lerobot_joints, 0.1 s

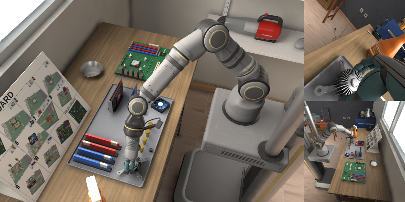R joints -8 38 34 99 23 30 -80, 388 350 37, 0 0 -100, -6 100 0, 52, tips 13 7 105, 18 71 105, 4 72 106. Torso joints 490. Base. Camera 207 797 926, 18 -63 -76, -95 -31 3
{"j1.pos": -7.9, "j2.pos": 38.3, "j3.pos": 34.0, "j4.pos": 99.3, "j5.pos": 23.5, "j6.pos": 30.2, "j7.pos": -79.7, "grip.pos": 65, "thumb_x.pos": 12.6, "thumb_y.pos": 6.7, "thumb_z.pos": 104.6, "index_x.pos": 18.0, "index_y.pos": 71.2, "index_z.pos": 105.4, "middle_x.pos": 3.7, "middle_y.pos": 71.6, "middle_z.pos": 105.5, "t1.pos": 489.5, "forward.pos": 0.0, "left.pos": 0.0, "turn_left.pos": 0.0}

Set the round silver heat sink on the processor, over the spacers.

{"j1.pos": -4.6, "j2.pos": 28.3, "j3.pos": 33.5, "j4.pos": 101.8, "j5.pos": 26.7, "j6.pos": 35.3, "j7.pos": -76.3, "grip.pos": 47, "thumb_x.pos": 13.5, "thumb_y.pos": 18.3, "thumb_z.pos": 104.5, "index_x.pos": 17.7, "index_y.pos": 63.5, "index_z.pos": 105.2, "middle_x.pos": 3.7, "middle_y.pos": 67.1, "middle_z.pos": 105.2, "t1.pos": 489.6, "forward.pos": 0.0, "left.pos": 0.1, "turn_left.pos": 0.0}
